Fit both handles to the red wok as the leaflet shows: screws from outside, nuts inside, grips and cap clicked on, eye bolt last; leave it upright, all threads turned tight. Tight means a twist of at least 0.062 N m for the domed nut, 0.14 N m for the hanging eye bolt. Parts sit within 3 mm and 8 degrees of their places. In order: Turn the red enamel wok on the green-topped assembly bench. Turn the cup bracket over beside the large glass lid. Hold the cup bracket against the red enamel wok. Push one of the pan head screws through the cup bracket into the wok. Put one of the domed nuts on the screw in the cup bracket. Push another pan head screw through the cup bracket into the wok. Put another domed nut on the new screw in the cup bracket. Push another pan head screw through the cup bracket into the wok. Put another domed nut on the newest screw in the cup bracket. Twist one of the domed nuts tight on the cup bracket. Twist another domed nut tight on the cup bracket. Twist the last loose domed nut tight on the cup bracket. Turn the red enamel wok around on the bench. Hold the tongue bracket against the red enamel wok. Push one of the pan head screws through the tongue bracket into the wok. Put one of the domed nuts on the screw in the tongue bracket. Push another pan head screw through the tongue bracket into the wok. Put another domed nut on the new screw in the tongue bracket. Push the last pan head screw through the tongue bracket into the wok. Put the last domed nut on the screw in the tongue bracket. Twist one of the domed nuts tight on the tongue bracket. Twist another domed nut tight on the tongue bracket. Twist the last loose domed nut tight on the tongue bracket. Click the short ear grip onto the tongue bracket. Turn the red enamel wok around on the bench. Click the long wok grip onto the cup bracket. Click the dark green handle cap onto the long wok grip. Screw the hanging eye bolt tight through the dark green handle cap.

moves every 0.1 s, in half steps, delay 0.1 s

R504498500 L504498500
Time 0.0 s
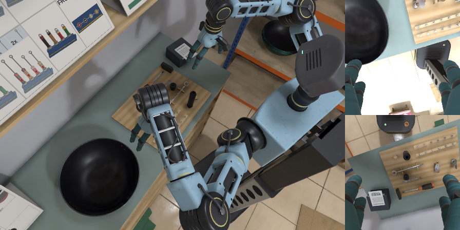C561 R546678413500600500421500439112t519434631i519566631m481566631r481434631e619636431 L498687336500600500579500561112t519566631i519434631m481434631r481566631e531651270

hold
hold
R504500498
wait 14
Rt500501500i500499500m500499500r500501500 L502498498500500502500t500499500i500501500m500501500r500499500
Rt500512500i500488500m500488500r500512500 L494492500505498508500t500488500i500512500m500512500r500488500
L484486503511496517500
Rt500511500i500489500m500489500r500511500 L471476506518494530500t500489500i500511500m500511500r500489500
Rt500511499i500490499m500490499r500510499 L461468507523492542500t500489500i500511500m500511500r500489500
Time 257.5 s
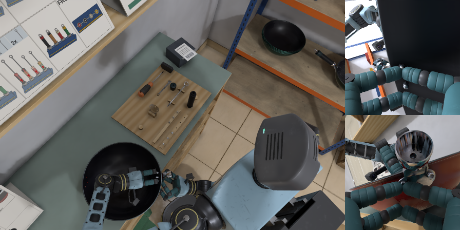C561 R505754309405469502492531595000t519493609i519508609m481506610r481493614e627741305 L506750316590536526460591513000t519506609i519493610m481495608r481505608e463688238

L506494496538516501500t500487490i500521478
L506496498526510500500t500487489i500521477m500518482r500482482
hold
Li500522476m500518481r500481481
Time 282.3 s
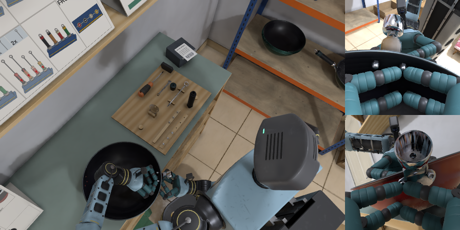C561 R505754309405468502492531595000t519493609i519508609m481504610r481494618e627741305 L504755310582557498508484402000t519508609i519492609m481492609r481508609e460688244

Lt500496496i500507494m500507494r500492494
Lt500489489i500517483m500516483r500483483
Lt500484482i500523471m500522472r500478472
L504498500502502500500t500483481i500523470m500522473r500478472
L504500500510504499500t500482481i500524471r500478474
L504500502522508500500m500522475e500494498
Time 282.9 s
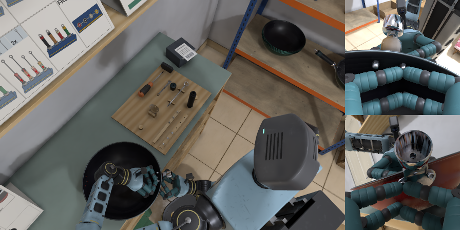C561 R505754309405468502492531595000t519493609i519508609m481504610r481494618e627741305 L504755310582557498508484402000t519507609i519493609m481496606r481504607e460688244

L506500504530512498500
L506500504532514501500
L506500504524510500500
hold
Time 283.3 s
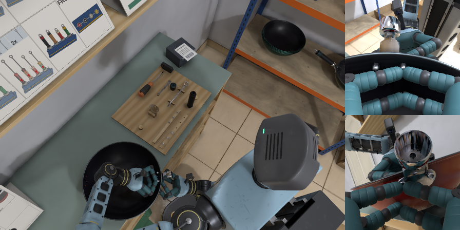C561 R505754309405468502492531595000t519493609i519508609m481504610r481494618e627741305 L504755310583556501503497400000t519507609i519493609m481496607r481504607e461687243

L504500500
hold
hold
L504500500508504501500
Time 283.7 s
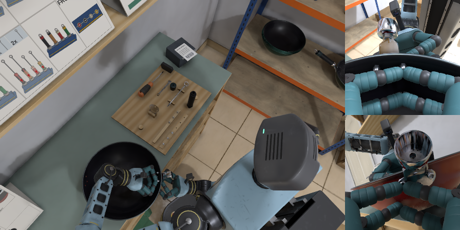C561 R505754309405468502492531595000t519493609i519508609m481504610r481494618e627741305 L504755311583556503501504400000t519507609i519493609m481496607r481504607e461687243

L506500502518508499500
L506500504524512500500
L506500504526512500500
L506500502520508500500
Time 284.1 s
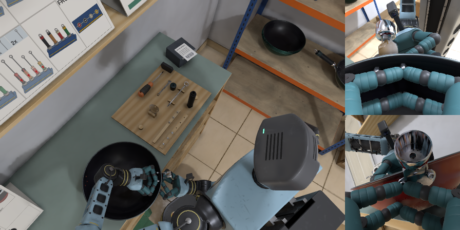C561 R505754309405468502492531595000t519493609i519508609m481504610r481494618e627741305 L504755311583556504497512401000t519507609i519494608m481496607r481504607e461687243

Li500523473
hold
hold
hold
L504500500508504501500
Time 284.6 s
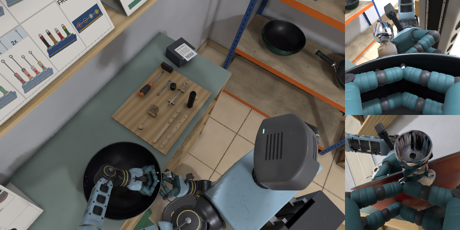C561 R505754309405468502492531595000t519493609i519508609m481504610r481494618e627741305 L504755312583555506494519402000t519507609i519494608m481496607r481504607e461687242

L506500502518508499500
L506500504526512500500
L506500504526512500500
L506500502520510502500t500486486i500521477m500521476r500479475
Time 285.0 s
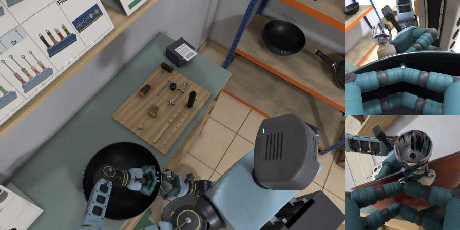C561 R505754309405468502492531595000t519493609i519508609m481504610r481494618e627741305 L504755312584554507490528405000t519504606i519496606m481496607r481504607e461687242

Li500521477
Li500521476m500522475r500478474
hold
L504500498500500500500
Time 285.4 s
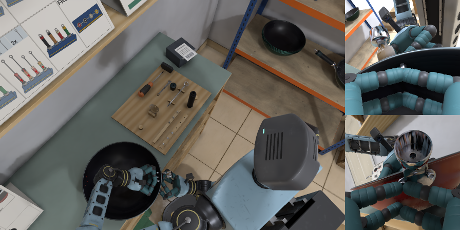C561 R505754309405468502492531595000t519493609i519508609m481504610r481493618e627741305 L504755313584554508487535407000t519504606i519496606m481496607r481504607e461687242

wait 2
Lt500487488i500519479m500520478r500480477
Lt500495495i500510491m500510490r500489489
Lt500506501i500496500m500496500r500504499
Lt500509503i500490503m500491503r500509502
L504500500m500491502
Lr500506502
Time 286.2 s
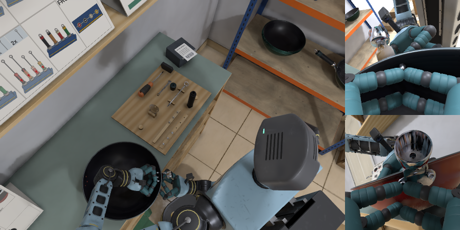C561 R505754309405468502492531595000t519493609i519508609m481504610r481494618e627741305 L504755312584553508487534407000t519509607i519493606m481492607r481508607e461687242

Lm500497501
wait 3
L500498500
L496496502500502498500
L488494501499506492500
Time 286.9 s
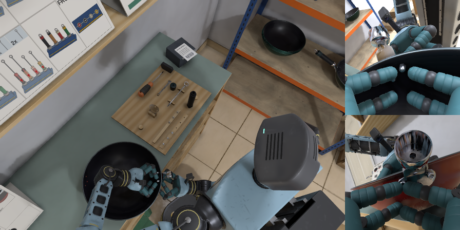C561 R505754309405468502492531595000t519493609i519508609m481504610r481494618e627741305 L505755312584554508487534407011t519514609i519486609m481486609r481514609e461687242

L480490502497514482500
L476490502496518474500
L478490504496520474500
L486492503496514478500
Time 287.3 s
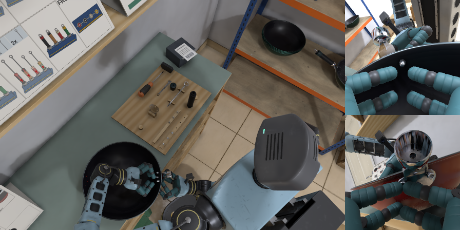C561 R505754309405468502492531595000t519493609i519508609m481504610r481493618e627741305 L502754312587549504485535407011t519514609i519486609m481486609r481514609e460689246

hold
L500496500498504494500
hold
hold
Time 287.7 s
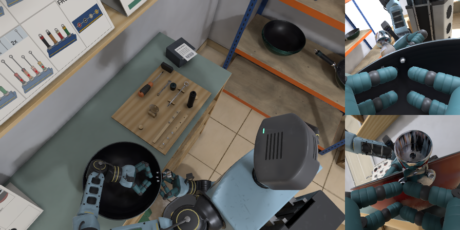C561 R505754309405468502492531595000t519493609i519508609m481504610r481493618e627741305 L500753313592538496482535408011t519514609i519486609m481486609r481514609e459691251

hold
Lt500502507i500508504
Lt500488508
Lt500489508i500508503
Lt500495509i500509503
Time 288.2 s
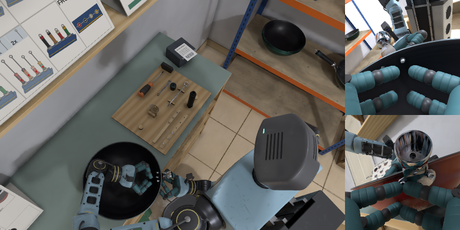C561 R505754309405468502492531595000t519493609i519508609m481504610r481493618e627741305 L500752313593538496482535408010t519515613i519489611m481486609r481514609e459691251

Lt500506511i500506504
Lt500510511i500504504
Lt500508507i500499505
Li500496506
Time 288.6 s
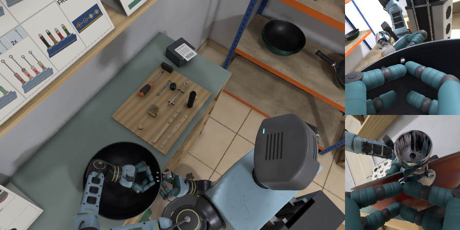C561 R505754309405468502492531595000t519493609i519508609m481504610r481493618e627741305 L500752313592538496482535408000t519512628i519497616m481486609r481514609e459691251

Li500495506
Li500495506
Li500495506
Li500495505
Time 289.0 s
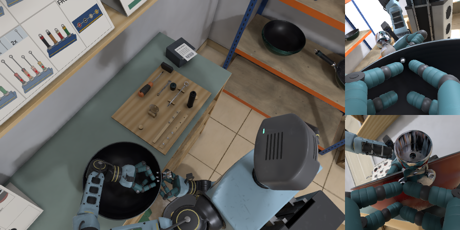C561 R505754309405468502492531595000t519493609i519508609m481504610r481493618e627741305 L500752313592538496482535408008t519516631i519492623m481486609r481514609e459691251

Li500494505
Li500494504
hold
hold
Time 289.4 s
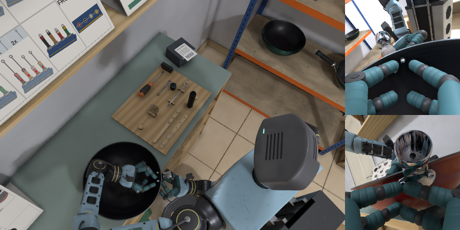C561 R505754309405468502492531595000t519493609i519508609m481504610r481493618e627741305 L500752313592538496482535408014t519516631i519486629m481486609r481514609e459691251

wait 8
L506502498
L510504497
L514504497
L514502499
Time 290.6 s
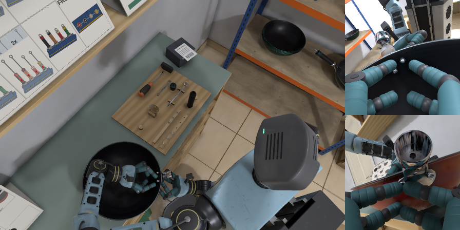C561 R505754309405468502492531595000t519493609i519508609m481504610r481493618e627741305 L500753313592538496482535408016t519516631i519484631m481486609r481514609e459691251

L512502499
hold
hold
Lt500501500
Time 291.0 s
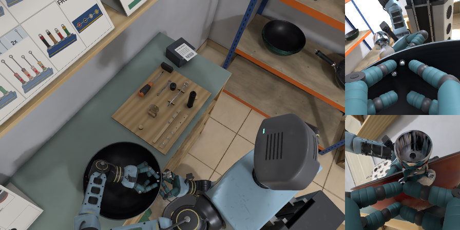C561 R505754309405468502492531595000t519493609i519508609m481504610r481493618e627741305 L501753312593538496482535408016t519516631i519484631m481486609r481514609e459691251

L506500500t500502501
hold
Lt500503501
hold
Lt500497501i500512498
Lt500484498
hold
Li500507499
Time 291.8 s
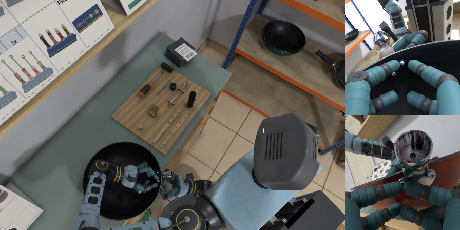C561 R505754309405468502492531595000t519493609i519508609m481504610r481494618e627741305 L501753313593538496482535408006t519513631i519490630m481486609r481514609e459691251

Li500511497
Li500516495
Li500518493
Li500520490
Li500521488
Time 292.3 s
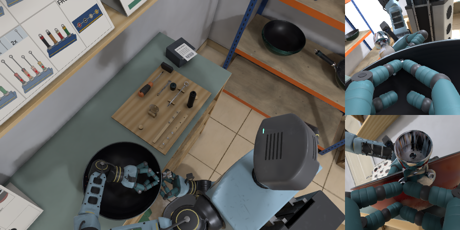C561 R505755309405468502492531595000t519493609i519508609m481504610r481493618e628741305 L501753313593538496482535408000t519507631i519492631m481486609r481514609e459691251

hold
hold
Lt500512500i500484503
Lt500518499
Lt500519498i500483503
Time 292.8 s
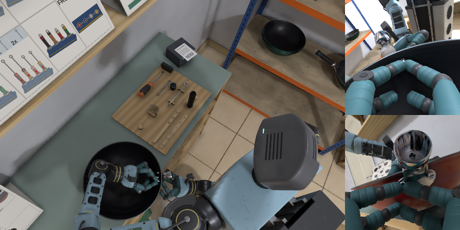C561 R505754309405468502492531595000t519493609i519508609m481504610r481494618e628741305 L501753313593537496482535408002t519512631i519493629m481486609r481514609e459691251

L504500498t500508499i500483502
Lt500500502i500493501
Lt500495503i500497502
Li500504501
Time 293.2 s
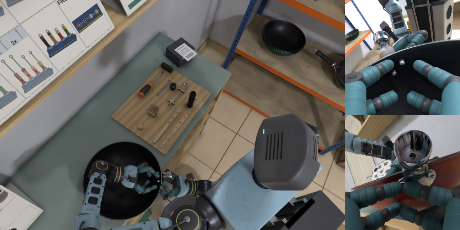C561 R505754309405468502492531595000t519493609i519508609m481504610r481494618e627741305 L501753312593538496482535408026t519522631i519479632m481486609r481514609e459691251

Li500511500
Li500514499
Li500515498
Li500503499
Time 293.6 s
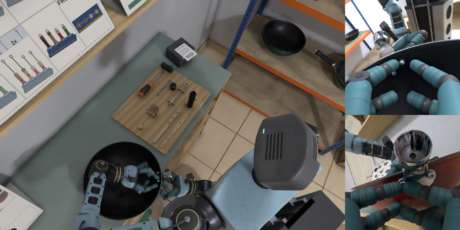C561 R505754309405468502492531595000t519493609i519508609m481504610r481493618e628741305 L501753312593538496482535408014t519518632i519487632m481486609r481514609e459691251

Li500497498
Li500491498
Li500490498
L508500501i500495500
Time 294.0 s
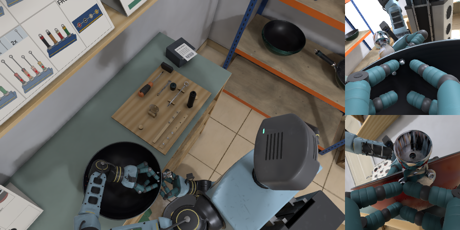C561 R505754309405468502492531595000t519493609i519508609m481504610r481493618e628741305 L501753312593538495481535408016t519518632i519486631m481486609r481514609e459691251

L512498505i500501501
L514498505
Li500503501
L512498503
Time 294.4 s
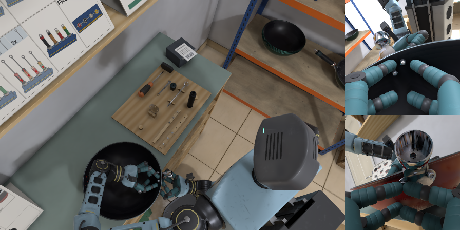C561 R505754309405468502492531595000t519493609i519508609m481504610r481494618e628741305 L502753313593538495481534408019t519518632i519484631m481486609r481514609e459691251

hold
Li500501500
hold
hold
L512500499
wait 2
L512500501
hold
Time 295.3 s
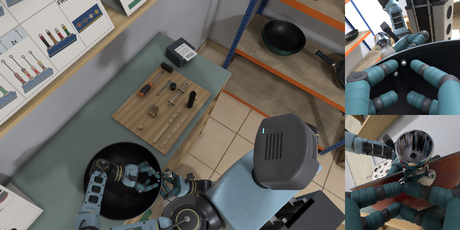C561 R506755309405468502491532595000t519493609i519509609m481504610r481494617e628741305 L502753313592538495481535408017t518519632i519486632m481486609r481514609e459692252

hold
hold
L510500501
L508498501i500499500
Ri500497498
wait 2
L508500501t500499499i500508498
Lt500483497
Lt500482497i500507499
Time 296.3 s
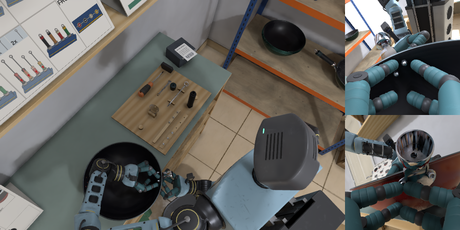C561 R505754309405468502491532595000t519493609i519509609m481504610r481494617e628741305 L502753313593538495481535408014t519519632i519488631m481486609r481514609e459692252

hold
Li500503500
Li500506499
Li500508497
Li500511496
Li500512495
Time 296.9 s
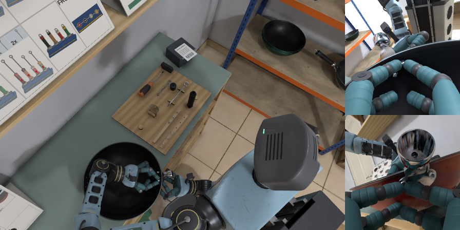C561 R505755309405468502492532595000t519494609i519509609m481504610r481494617e628741305 L502753313593538495481535408000t519509632i519492631m481486609r481514609e459692252

Li500513494
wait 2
L508498503512504501500
L508498505522508500500
L507498507530512498500
L509498507532512499500
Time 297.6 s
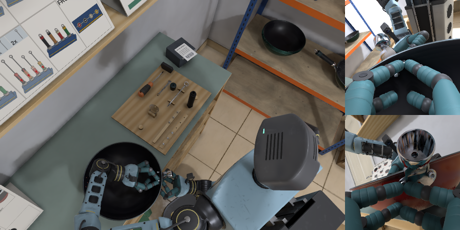C561 R505755309405468502492531595000t519494609i519509609m481504610r481494617e628741305 L502753313593538496480539410000t519510632i519494630m481486609r481514609e459692252

L510498505524510500500
hold
hold
hold
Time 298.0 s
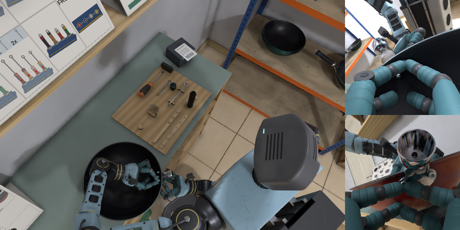C561 R506755309405468502492532595000t519494608i519509609m481504610r481494617e628741305 L502752314593538495475551418000t519510632i519497628m481486609r481514609e459692252

hold
L508500503512502499500
L510498505522506500500
L510498505530510498500
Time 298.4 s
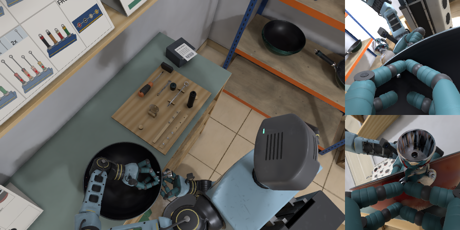C561 R506755309405468502492532595000t519494608i519509609m481504610r481494617e628741305 L502752314593538495474552419000t519510632i519497628m481486609r481514609e459692252

L510496505532512499500
L510498505524510500500
hold
hold
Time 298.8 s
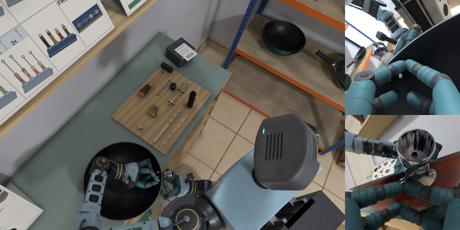C561 R505755309405468502492531595000t519494608i519509609m481504610r481494617e628741305 L502752315593538495470565431000t519510632i519498628m481486609r481514609e459692252

hold
hold
Lt500515500i500469503m500505497r500496497
Lt500528499i500467503
L506498500r500496498
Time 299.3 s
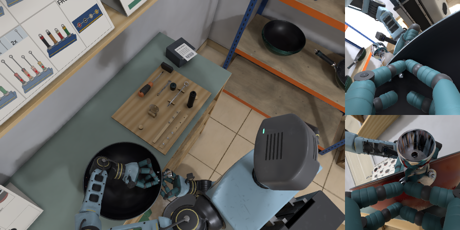C561 R505755309405468502492531595000t519494609i519509609m481504610r481494617e628741305 L503752315592538495469566432000t519511632i519495629m481487609r481513609e459692252

L500498498t500517499i500485500
L496498498500496502500t500507498i500497498r500498499
L494498498500492506500t500502498i500503497m500501499
L496498498499486512500t500499499i500504498m500502499r500498499
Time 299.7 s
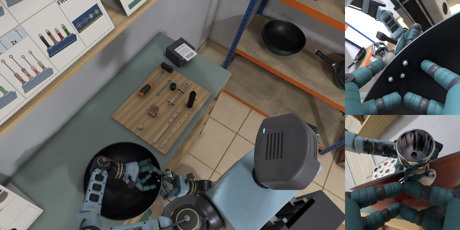C561 R505755309405468502492531595000t519494609i519509609m481504610r481494617e627741305 L503751315592538495469566432051t519535630i519468631m481491607r481509607e459692252

L500500498497482516500t500497498i500505497
L502502496497480518500t500506495i500490493m500495503r500506503
L504502494497480518500t500495484i500501483r500506503
L504504494497484514500t500493484
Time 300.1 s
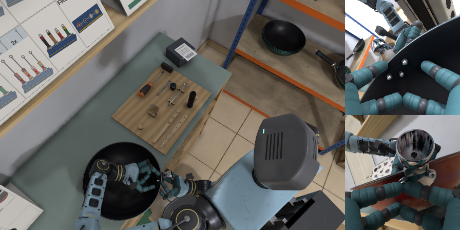C561 R505754309405468502492531595000t519494609i519509609m481504610r481493618e627741305 L502752315589545503471563428047t519534628i519471627m481492606r481509606e460690247

Ri500497498 L504502496497486512500t500491487i500506487
Lt500492493i500507493
Lt500492496i500508496
Lt500491498i500509498
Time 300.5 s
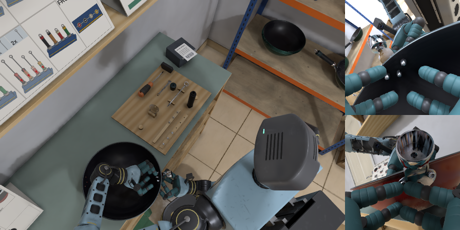C561 R505754309405468502492531595000t519494609i519509609m481504610r481493618e627741305 L502752314586551509472560425038t519527612i519473612m481487609r481514609e461688243

hold
Lt500495500i500506499
Lt500497500i500504499m500501500r500499500
Lt500492495i500513492m500512492r500488492
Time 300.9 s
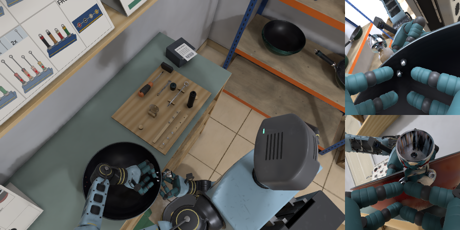C561 R505754309405468502492531595000t519494609i519509609m481504610r481493618e627741305 L502752314585551509472559424019t518517609i519482609m481487609r481514609e461688242

Lt500498500i500503500m500499500r500501500
Lr500503501
hold
L504496502524504502500r500503502
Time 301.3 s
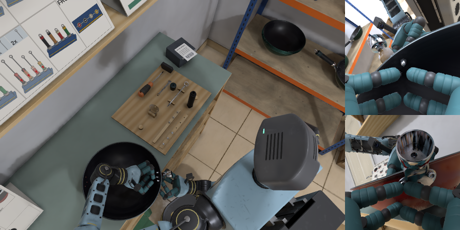C561 R505754309405468502492531595000t519494609i519509609m481504610r481493618e627741305 L502752314585551509472559424008t518513608i519488607m481489607r481511607e461688242

L506492504564512505500
L507486507600524506500
L509484507620536504500
L512482505624544504500
